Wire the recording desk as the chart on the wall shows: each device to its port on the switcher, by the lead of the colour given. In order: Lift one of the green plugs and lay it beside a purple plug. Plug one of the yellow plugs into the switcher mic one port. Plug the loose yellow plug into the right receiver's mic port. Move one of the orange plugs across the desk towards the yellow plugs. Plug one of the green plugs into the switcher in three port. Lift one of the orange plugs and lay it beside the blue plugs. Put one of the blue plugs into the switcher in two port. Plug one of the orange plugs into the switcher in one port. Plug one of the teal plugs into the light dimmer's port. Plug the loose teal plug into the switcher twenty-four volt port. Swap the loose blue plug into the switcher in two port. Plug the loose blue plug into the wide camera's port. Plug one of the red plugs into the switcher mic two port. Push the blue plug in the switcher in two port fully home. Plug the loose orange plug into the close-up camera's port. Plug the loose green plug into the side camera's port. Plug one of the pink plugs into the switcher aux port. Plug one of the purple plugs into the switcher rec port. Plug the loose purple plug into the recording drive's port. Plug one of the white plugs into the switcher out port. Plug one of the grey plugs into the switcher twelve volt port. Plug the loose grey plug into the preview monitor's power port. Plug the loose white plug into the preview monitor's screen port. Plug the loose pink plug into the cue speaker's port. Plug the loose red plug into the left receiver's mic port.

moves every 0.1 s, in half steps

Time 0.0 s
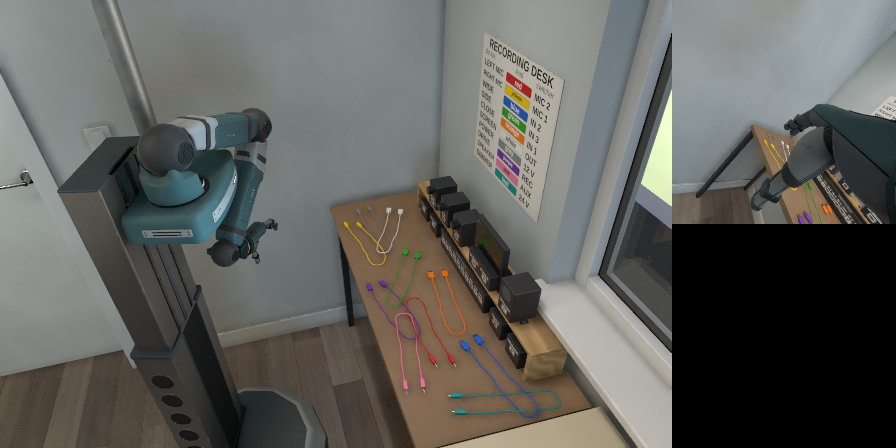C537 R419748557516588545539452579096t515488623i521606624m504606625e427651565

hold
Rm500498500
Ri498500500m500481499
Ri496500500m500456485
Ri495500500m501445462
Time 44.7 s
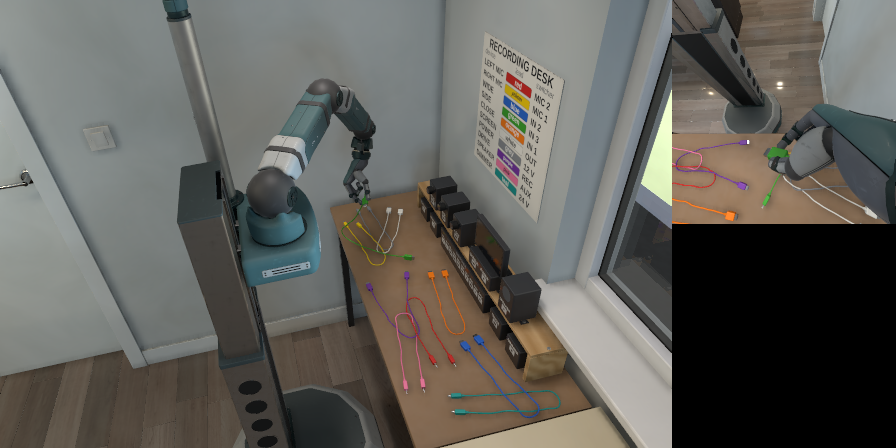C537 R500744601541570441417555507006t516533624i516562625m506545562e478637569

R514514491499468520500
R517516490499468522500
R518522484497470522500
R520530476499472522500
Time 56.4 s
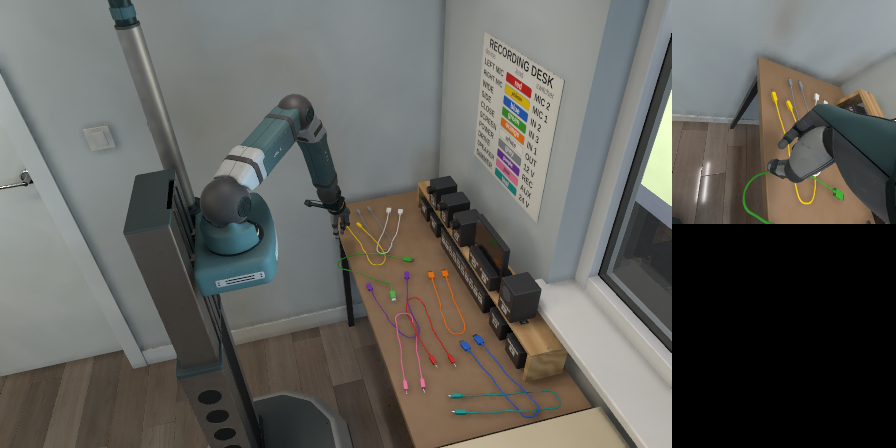C537 R476783608489598484548520586011t515529624i516565625m507544575e458643562

R509500531519524505500
R511498533521526505500
R511500533523526507500
R511500531521526507500
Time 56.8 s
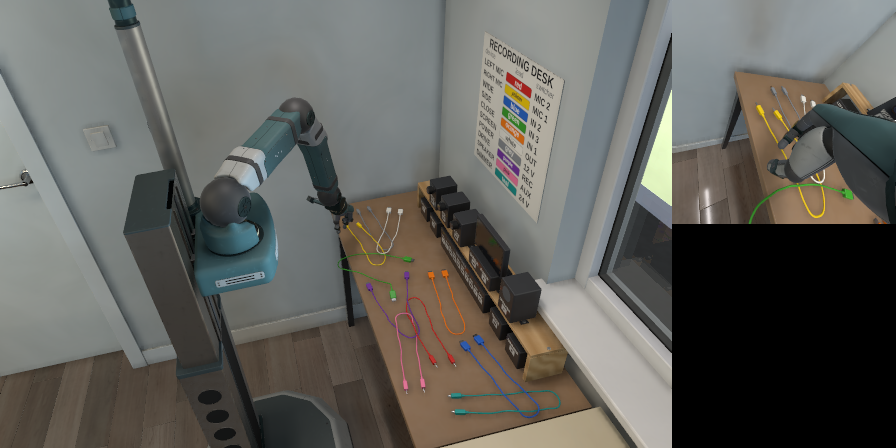C537 R478783615483599501563510577011t515529624i516565625m507544575e458646562

R510500529521524507500
R510500529521522507500
R510502529519520507500
R510504527519520508500
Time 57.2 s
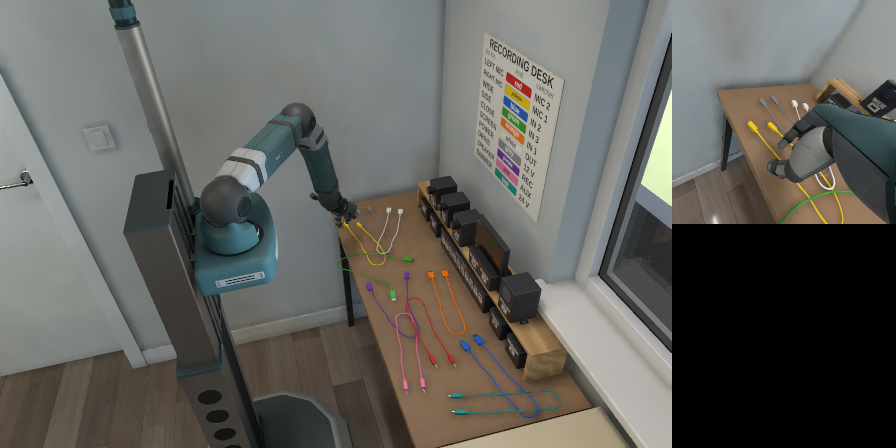C537 R480783622479596518574503567011t515529624i516565625m507544575e458649563

R508504527520520509500
R508504527520520509500
R510504527520518509500
R510506527520518509500
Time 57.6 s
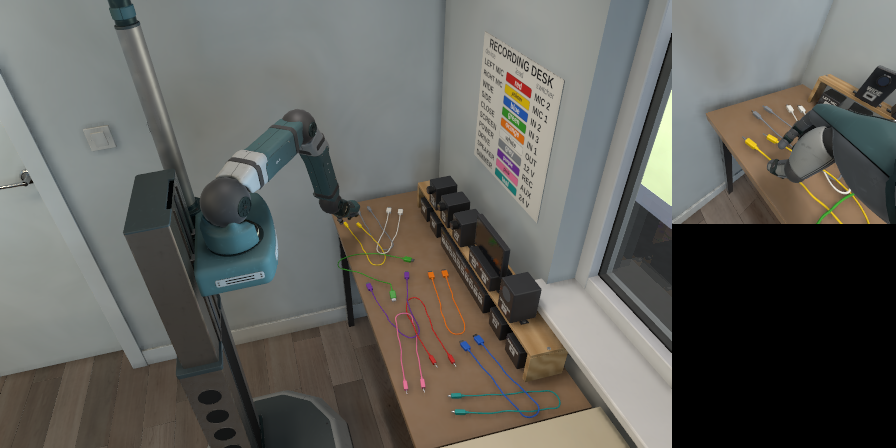C537 R482784629476591535583500556011t515529624i516565625m507544575e458654564

R510506529520518511500
R508508527520518511500
R508512527520516511500
R508520527520516511500
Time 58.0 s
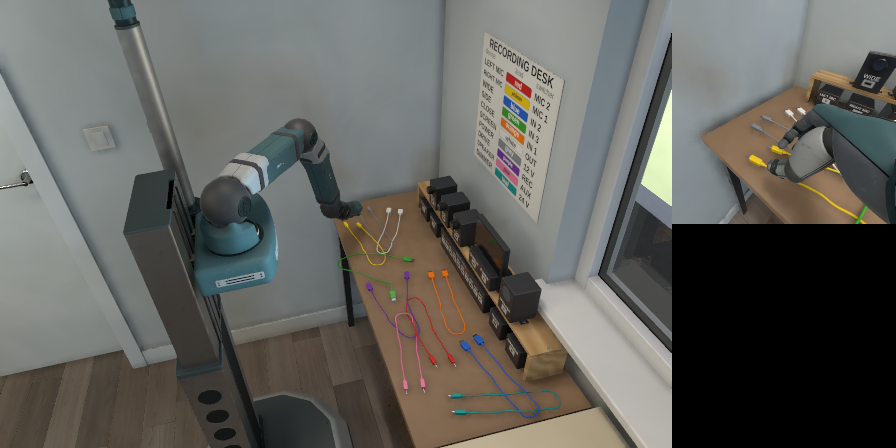C537 R483786635475583550589500546011t515529624i516565625m507544575e458661564

R509532523518514510500
R506538518515510508500
R504536509
R502528500504502501500
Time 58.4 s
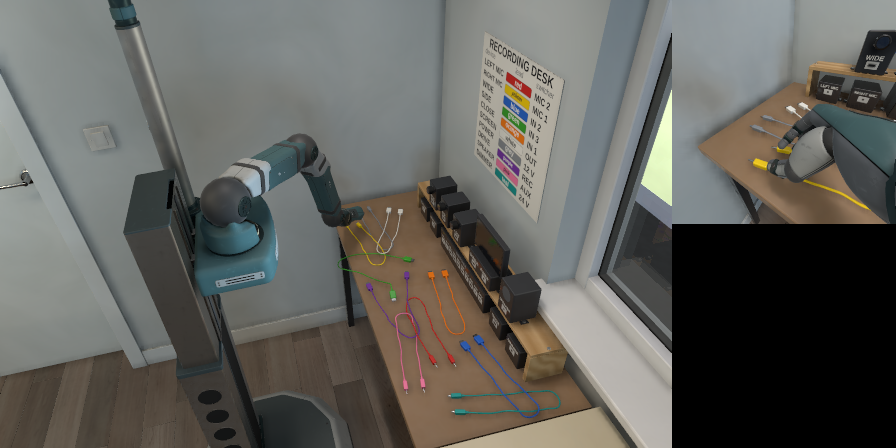C537 R484793639474577558592500540011t515529624i516565625m507544575e457673563

R502516499
hold
hold
hold
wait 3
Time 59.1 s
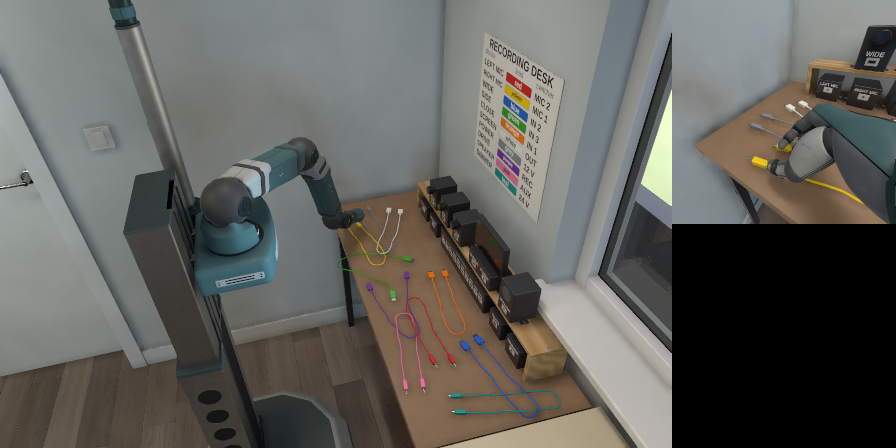C537 R484794639474577559592500540011t515529624i516565625m507544575e457675563

R493510513500498500500t500503500i500499500
R488520526500496500500t500508498i500493498m500500498
R485524529500496500500t500503500i500498500m500500499
R487522528500496500500t501508498i501493498m500500498
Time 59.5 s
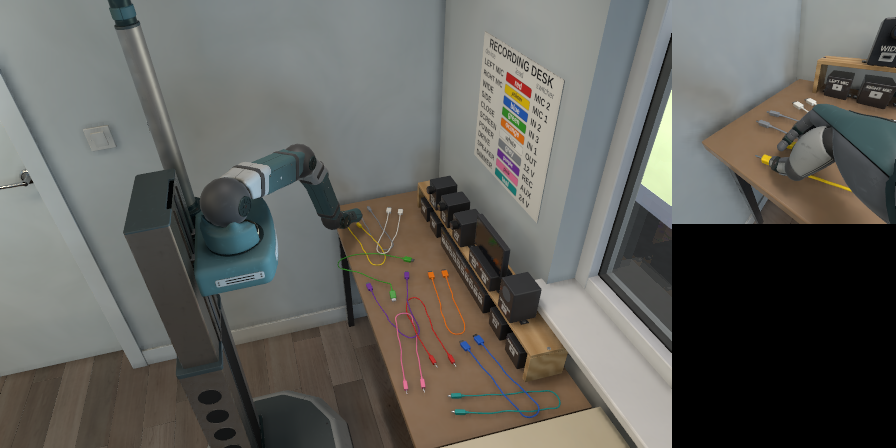C537 R482798644473577558591500542004t515533624i516562624m507544573e455680563

R491522520t500499501i500502501m500500501
R495520513500498500500t499496501
R496518507t499494501
R498518501
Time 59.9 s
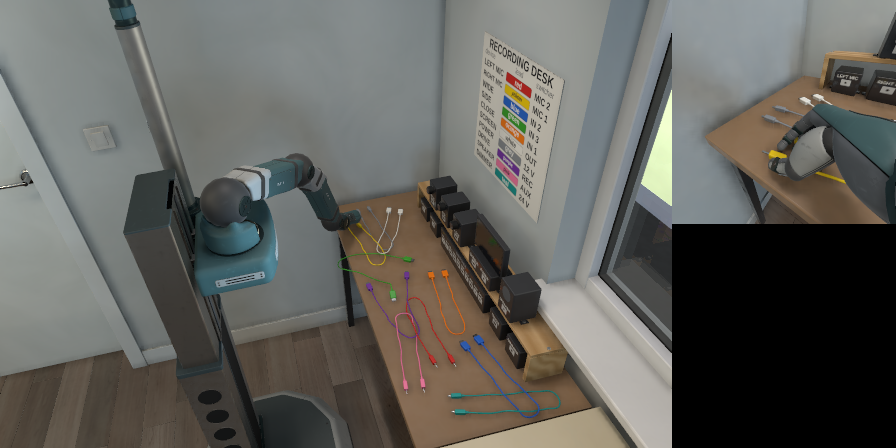C537 R481802647472577558590500543008t515531624i516563625m507544574e453687562

hold
hold
R502500500t500504500i500497500
hold
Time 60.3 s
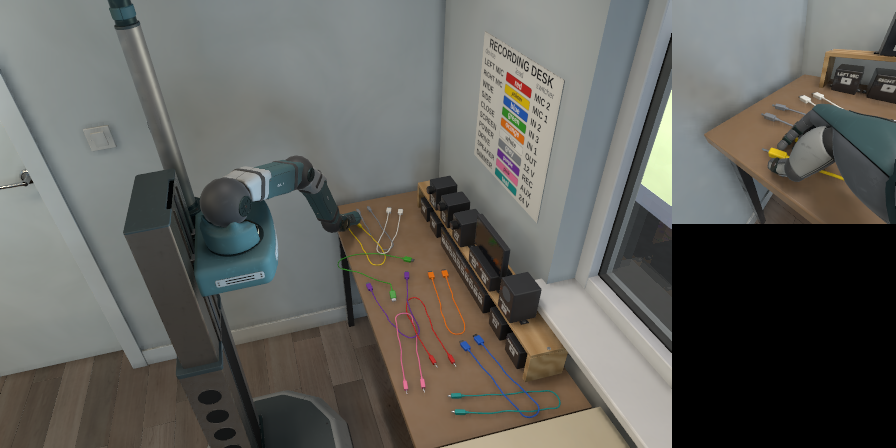C537 R481803647472577558590500543006t516532624i516562625m507544574e453689561

Ri500496500
Rt499504500i500496500
Ri500496500
Rt499500500i500499500
Rt500506498i501493498m500500499
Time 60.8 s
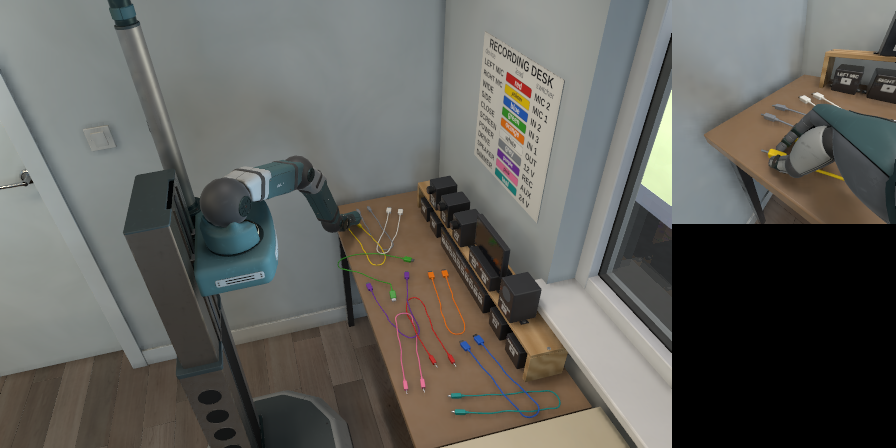C537 R481803647472577558590500543002t516534625i516559626m507544574e453689561

Rt501513495i502487495m500500497
Rt501512496i502489496
Rt500506498i501494498m500500497
Rm500500497
Rm500500497
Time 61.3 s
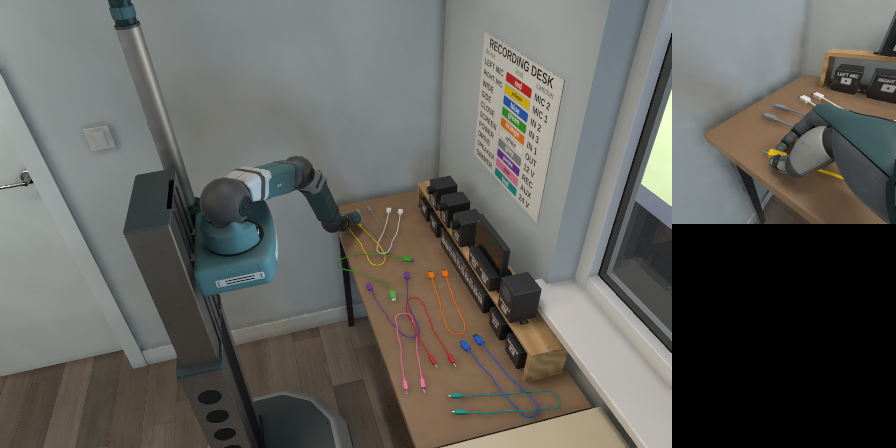C537 R481803647472577558590500543001t516535624i516558625m507544570e453689561

Rm500500497
hold
Rm500500497
R500496498
R503476495m500500497
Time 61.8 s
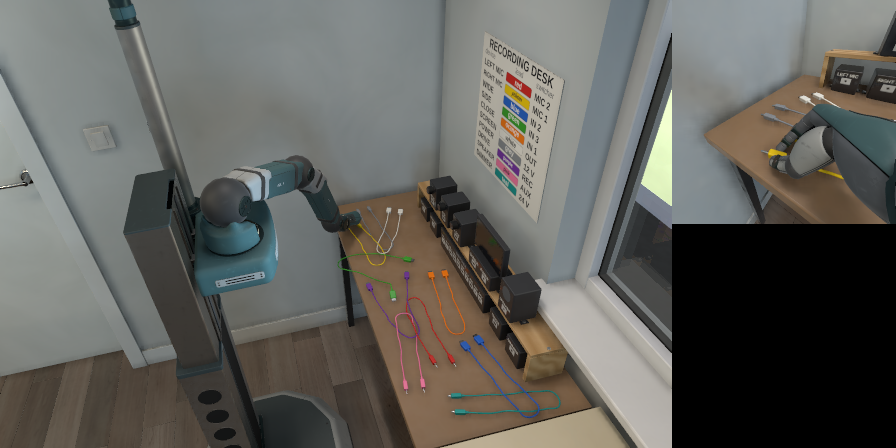C537 R481803646472577558590500543001t515535624i516558625m507544566e453689561

R509454488500502500500
R521444470500506500500t501507498i501493498m500501498
R533442454500508500500m500501498
R540442446500510500500t501509497i501491497
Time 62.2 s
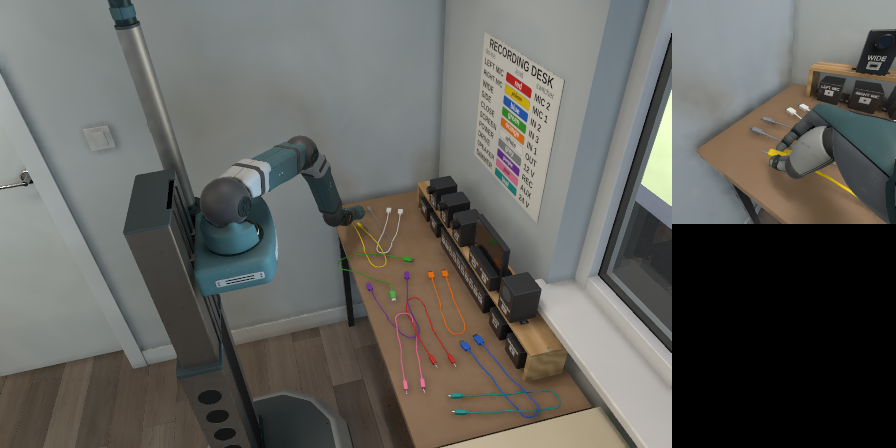C537 R486791639475576560592500539001t516535624i516558625m507545563e457674563

R540442444500510500500t501511497i502489496
R542440442500512500500t501513496i502488495
R542442442500512502500t502514495i503486494
R542442442500512502500t502516494i503485494
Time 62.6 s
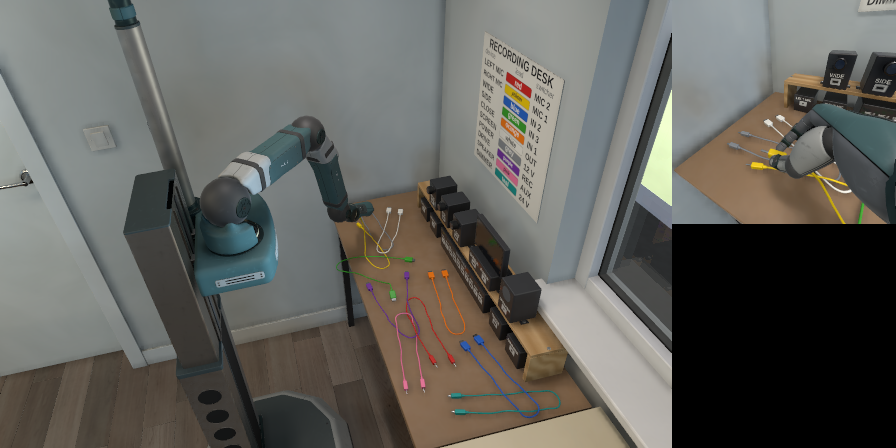C537 R495778627480576562595500531000t516536624i517557625m507545563e464658561

R542442444498512500500
R542442444500512500500
R540442442500512500500
R540440442500512500500
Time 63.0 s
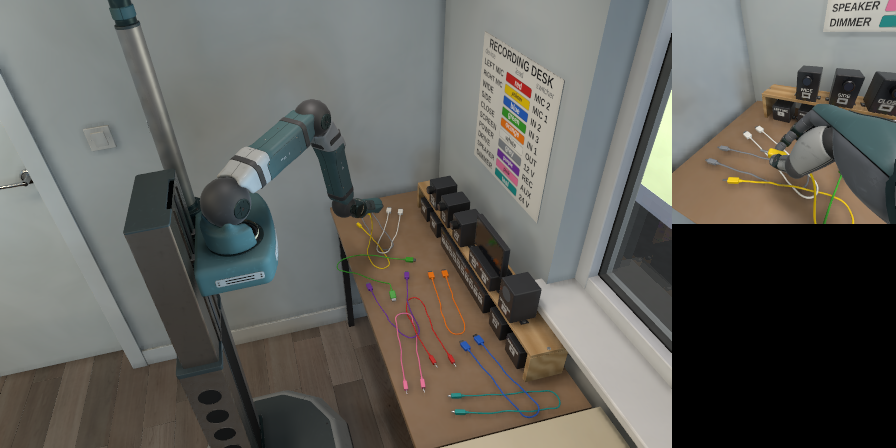C537 R504766615486576563598500522000t516536624i517557625m507545563e469645555

R541436446500512500500
R539430449500512502500
R533422454501512502500
R528412459503512503500
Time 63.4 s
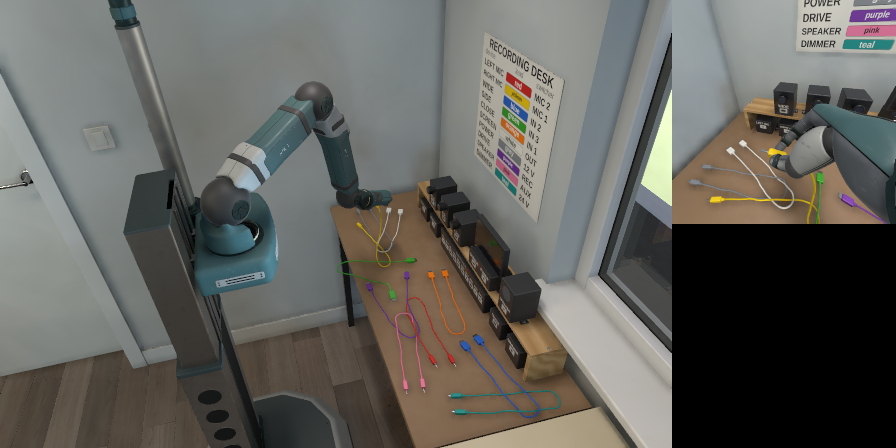C537 R512750605491576565599501513000t516536624i517557625m507545563e472630548

R524406469503512505500
R518400477505510505500
R510396486507510506500
R504392493507508506500
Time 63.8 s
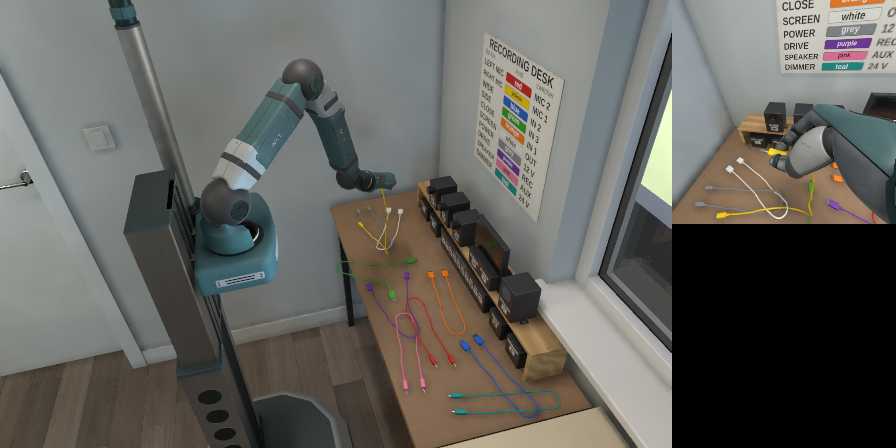C537 R515729601494572569600504505000t516536624i517557625m507545563e468612538

R502390499507508506500
R500392500507506506500t502512496i501487495
R500392500507506506500t502511497i500489496
R500390500507508506500t502505499i500494498
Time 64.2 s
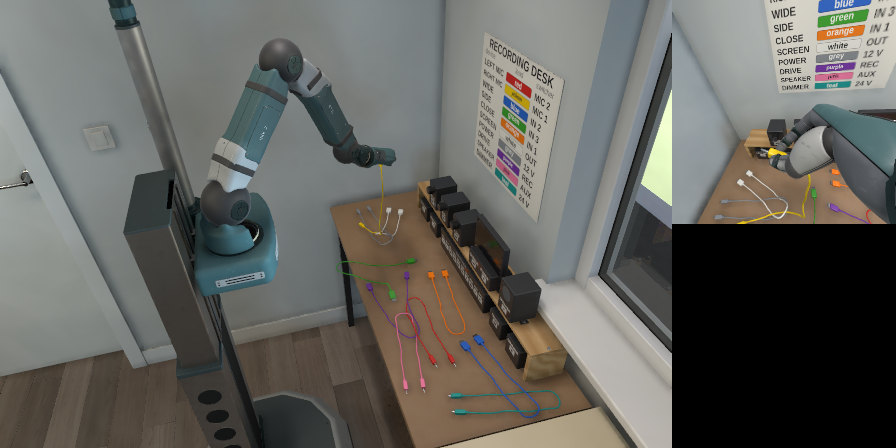C537 R515705601494569573600508500001t516536624i516557625m507545563e459596528

R498390500506508508500
R498390501506506508500t501506498
R498390501507506506500
R500390500509506506500
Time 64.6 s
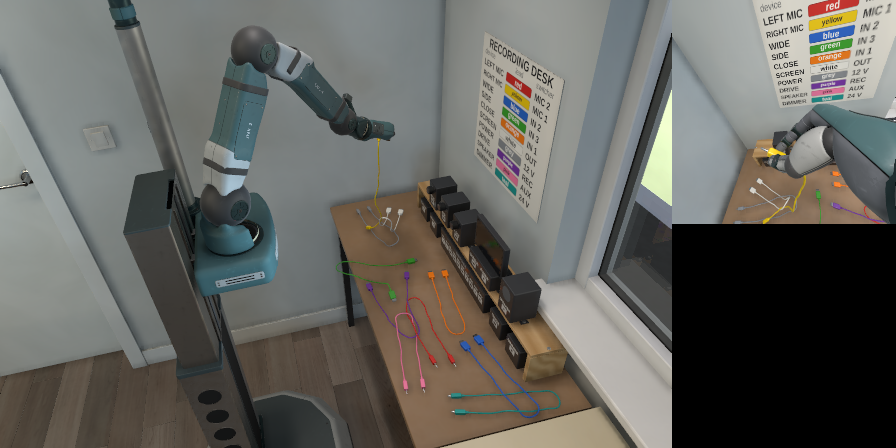C537 R515682601495564576599513496002t517535624i516558625m507545563e447585516

R500390500509508506500
R500390500509508506500
R500390500507506506500
R500390500507506506500
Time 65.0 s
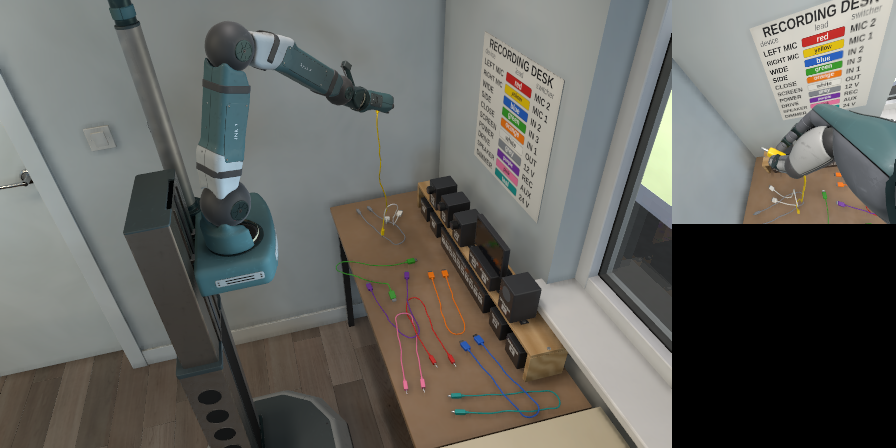C537 R515658601496559580598518491002t517535624i516558625m507545563e437579506

R498392500507506506500
R498400500507506506500
R500410500507506506500
R500430500505504505500t501508498
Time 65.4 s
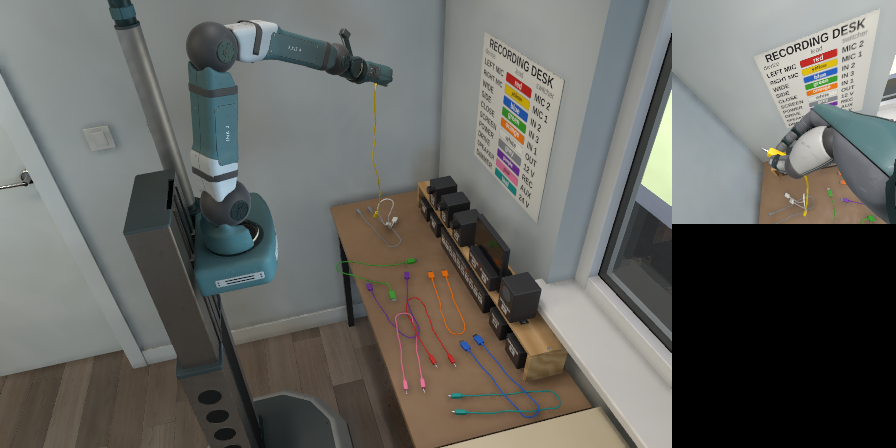C537 R515638600498555583597522488002t516535624i516558625m507545563e430577498

R500452500503502503500t501507498i501494498
R500476502
hold
R500500500
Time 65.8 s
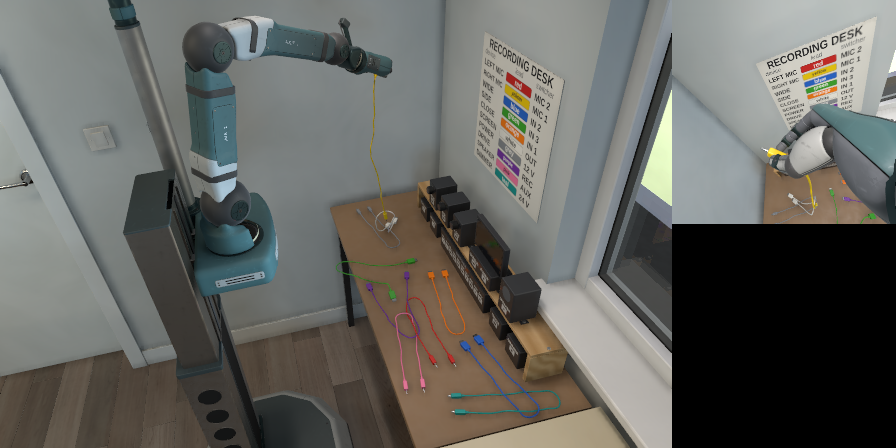C537 R515634601498554584597523488001t516535624i516558625m507545563e429576497

hold
hold
hold
hold
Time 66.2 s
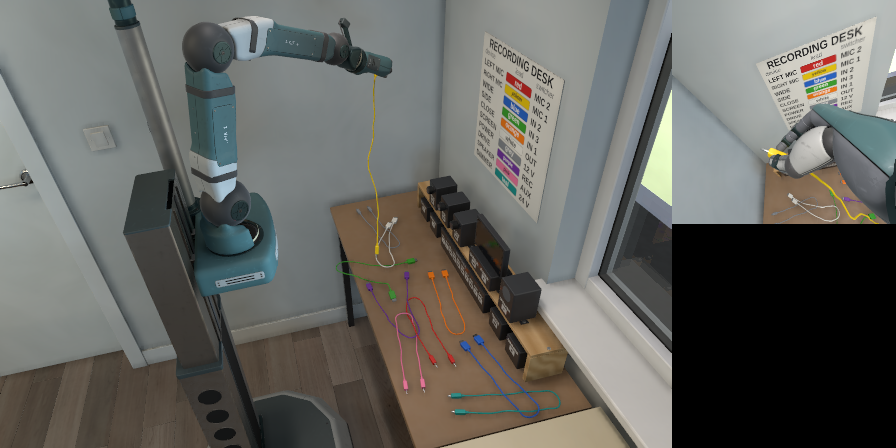C537 R515634601498554584597523488001t516535624i516558625m507545563e429576497

hold
hold
hold
hold
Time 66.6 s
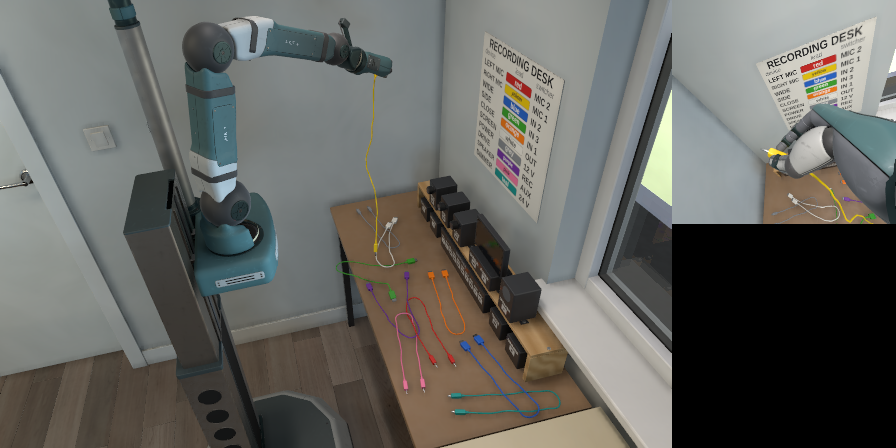C537 R515634601498554584597523488001t516535624i516558625m507545563e429576497

hold
hold
hold
hold
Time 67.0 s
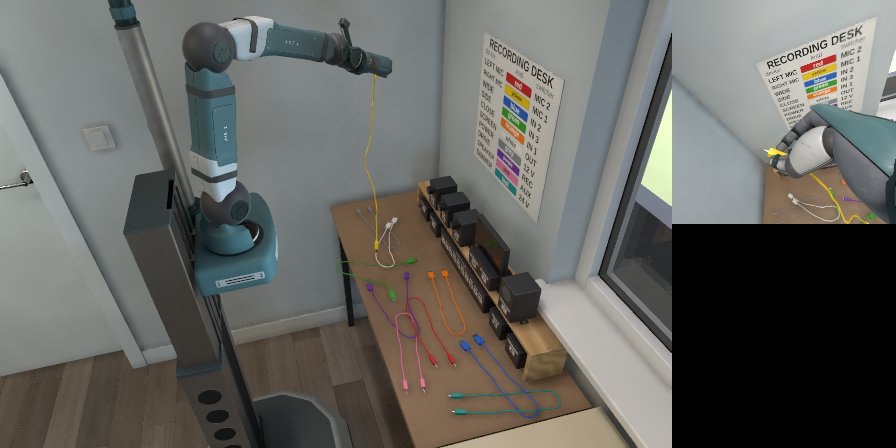C537 R515634601498554584597523488001t516535624i516558625m507545563e429576497

hold
hold
hold
hold
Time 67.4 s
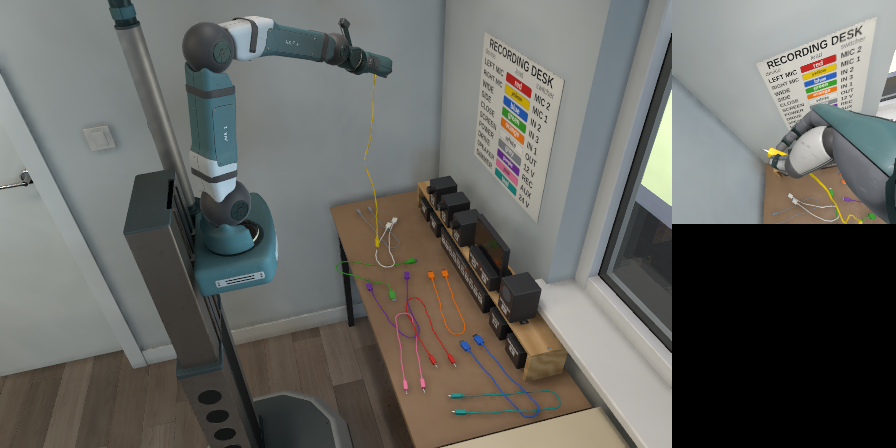C537 R515634601498554584597523488001t516535624i516558625m507545563e429576497

hold
hold
hold
hold
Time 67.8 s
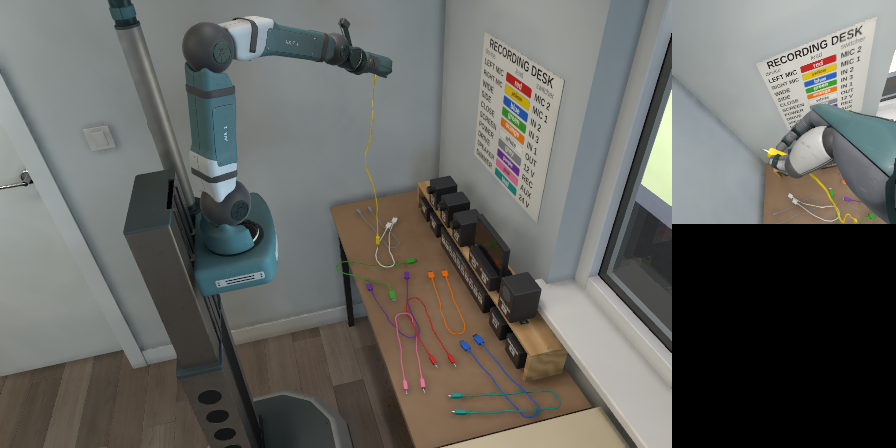C537 R515634601498554584597523488001t516535624i516558625m507545563e429576497

hold
hold
Rt500506498
hold
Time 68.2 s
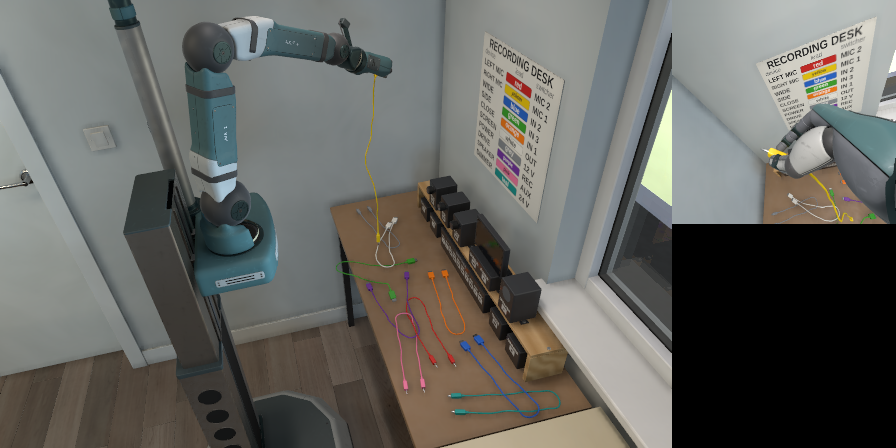C537 R515634601498554584597523488001t516535624i516558625m507545563e429576497

hold
hold
hold
hold
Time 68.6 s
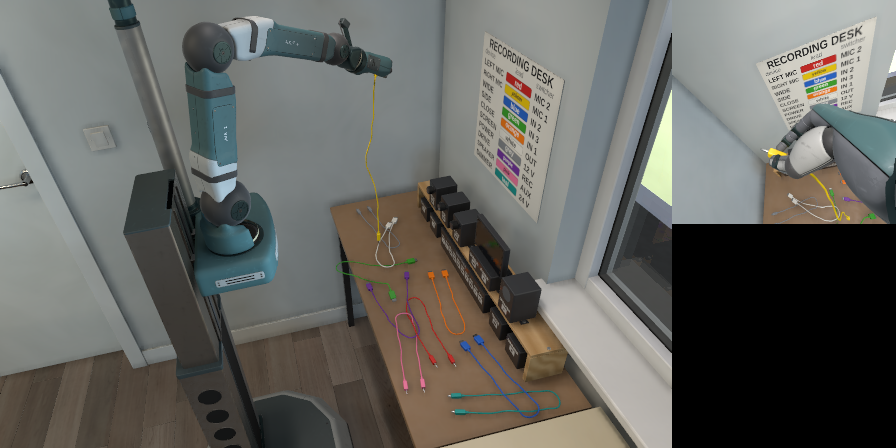C537 R515634601498554584597523488001t516535624i516558625m507545563e429576497

hold
hold
hold
hold
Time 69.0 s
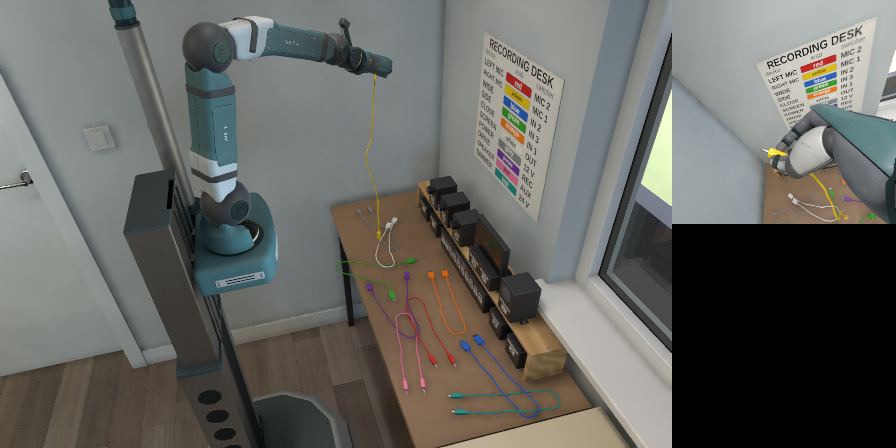C537 R515634601498554584597523488001t516535624i516558625m507545563e429576497

hold
hold
hold
hold
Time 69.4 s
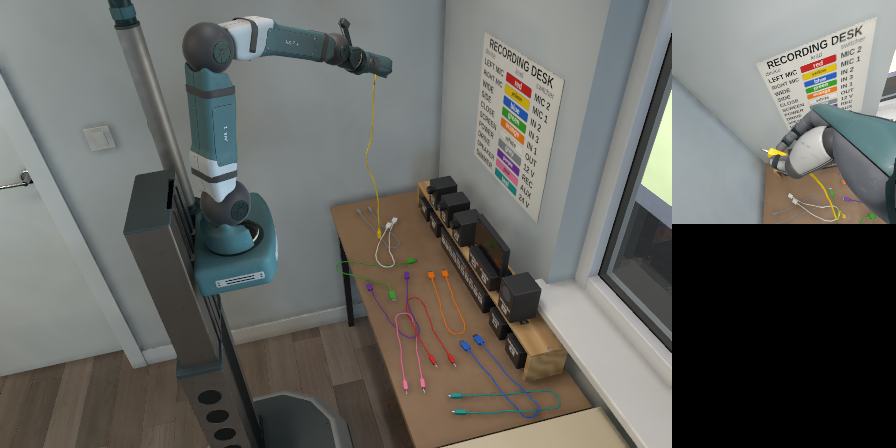C537 R515634601498554584597523488001t516535624i516558625m507545563e429576497

hold
hold
hold
hold
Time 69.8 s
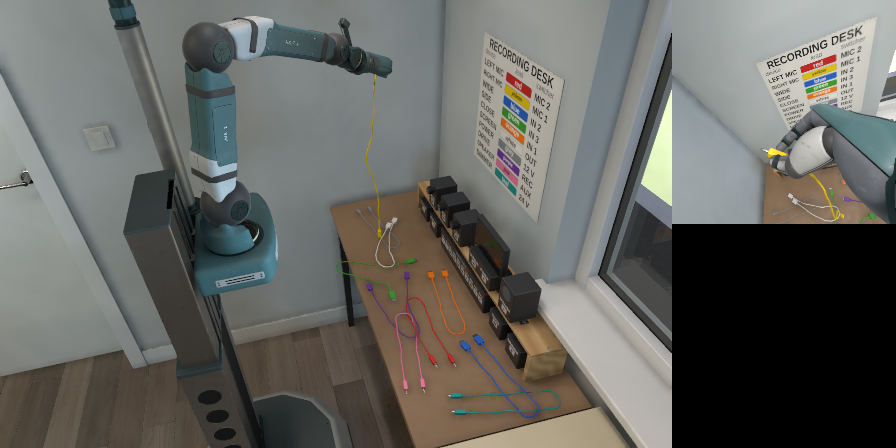C537 R515634601498554584597523488001t516535624i516558625m507545563e429576497

hold
hold
hold
hold
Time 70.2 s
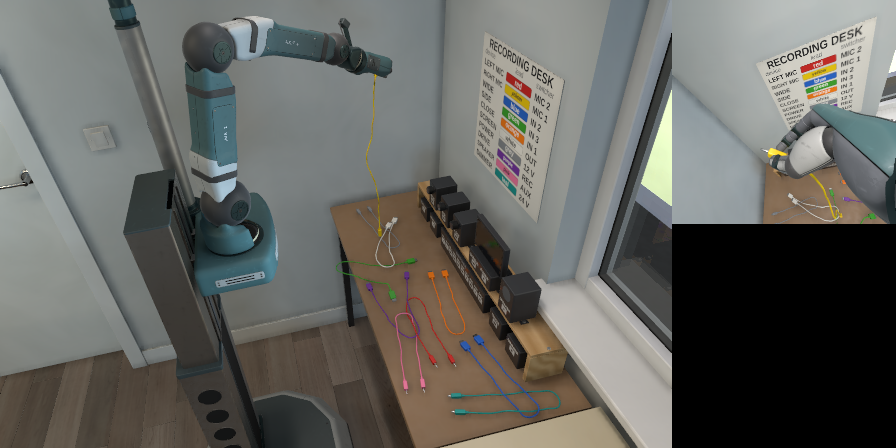C537 R515634601498554584597523488001t516535624i516558625m507545563e429576497

hold
hold
hold
hold
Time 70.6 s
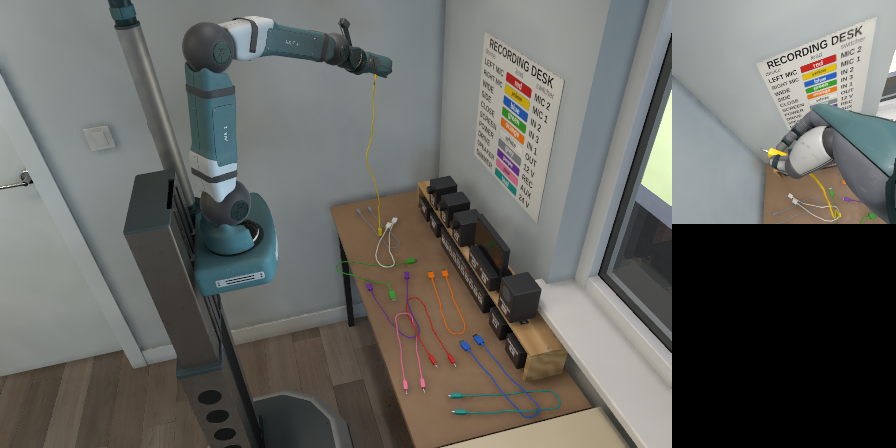C537 R515634601498554584597523488001t516535624i516558625m507545563e429576497

hold
hold
hold
hold
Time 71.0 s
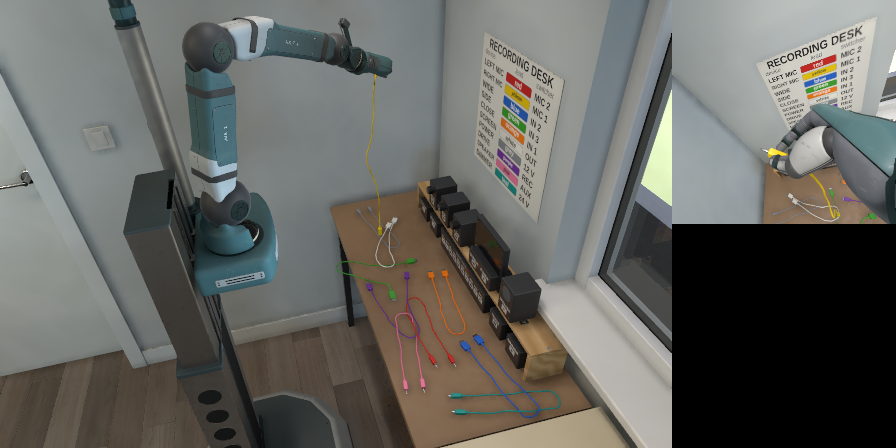C537 R515634601498554584597523488001t516535624i516558625m507545563e429576497

hold
hold
hold
hold
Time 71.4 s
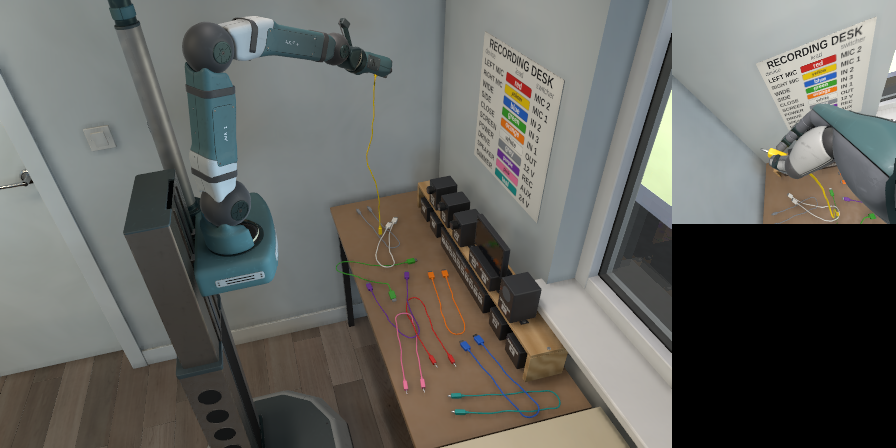C537 R515634601498554584597523488001t516535624i516558625m507545563e429576497

hold
hold
hold
hold
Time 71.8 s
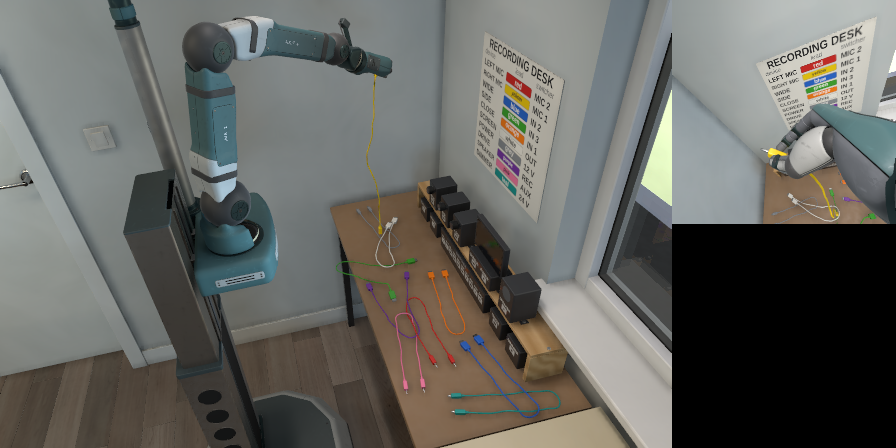C537 R515634601498554584597523488001t516535624i516558625m507545563e429576497

hold
hold
hold
hold
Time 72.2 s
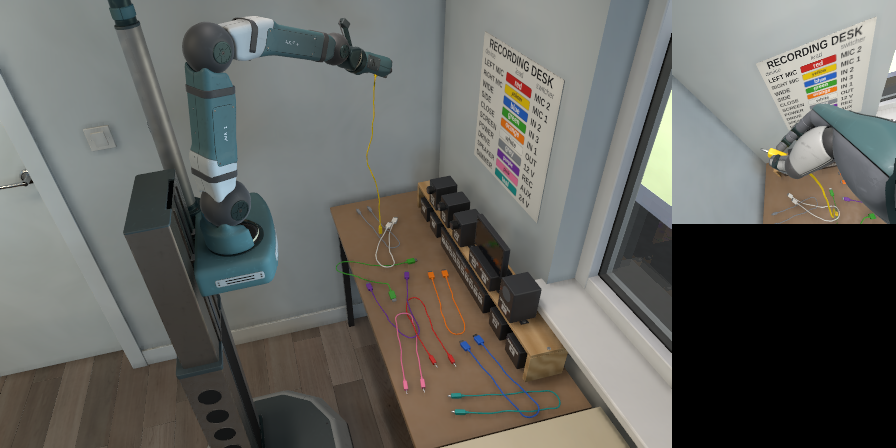C537 R515634601498554584597523488001t516535624i516558625m507545563e429576497

hold
hold
hold
hold
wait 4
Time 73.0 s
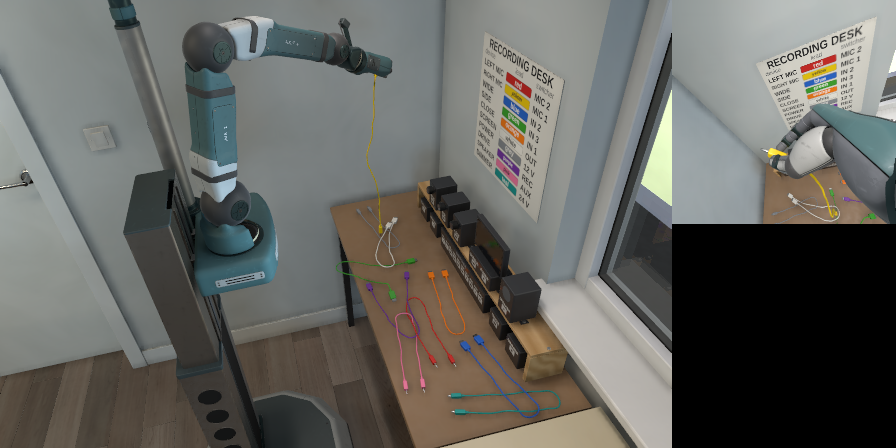C537 R515634601498554584597523488001t516535624i516558625m507545563e429576497

hold
hold
R501510523500498500500
R501520548500494500500
R500530568500492500500
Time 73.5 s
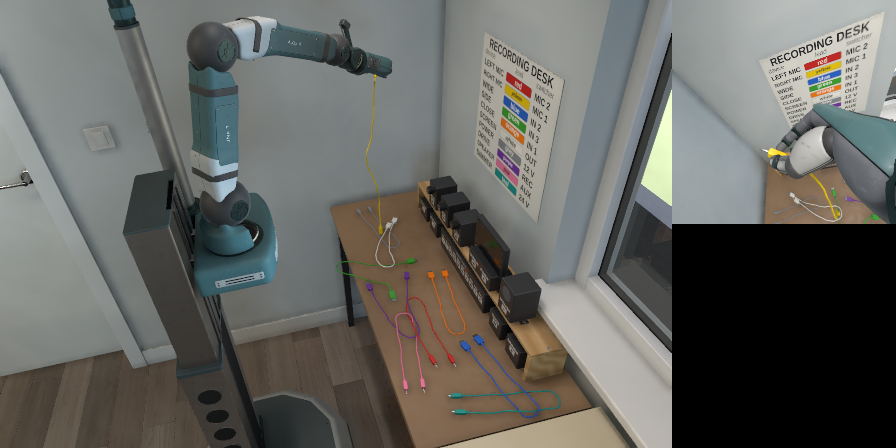C537 R515636605496554584597523490001t516535624i516558625m507545563e432577500

R500534580500490500500
R499534584500490500500t501507498i501493498
R499534584500490500500t501509497i502491497
R497534582502492500500t501511497i502489496
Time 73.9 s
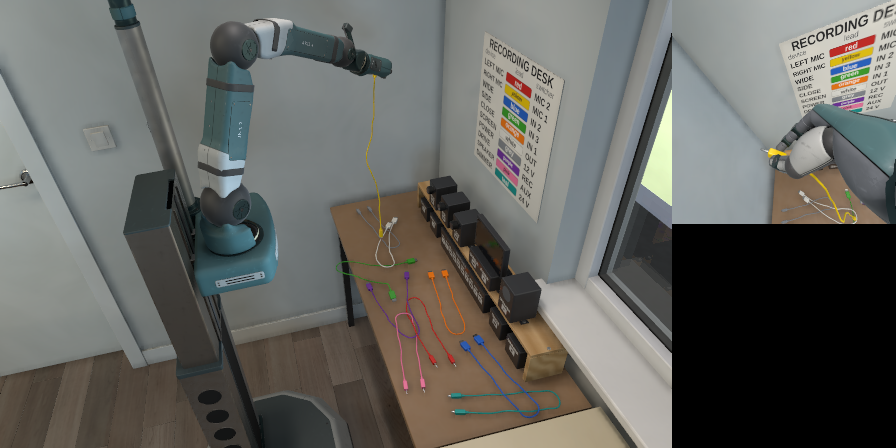C537 R515643622490555583597523496001t516535624i516558625m507545563e440582512

R498534580502492500500t501512496i502487495
R499532576502492499500t501514495i502486494
R499530574500492498500t502516494i503484493
R500530570500494500500i503485494
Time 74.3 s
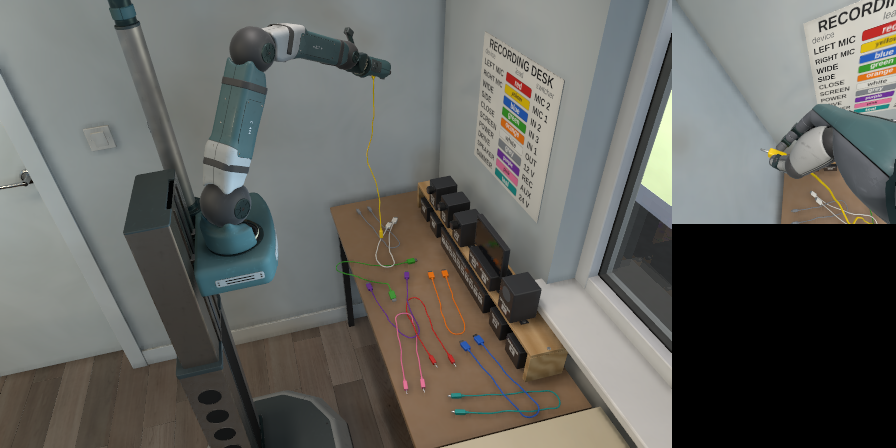C537 R514650639485555582597523502000t516536624i517557625m507545563e446588524

R499528567502494500500
R497528563502494500500
R498526561
R500526562500494500500t502512496i501487495
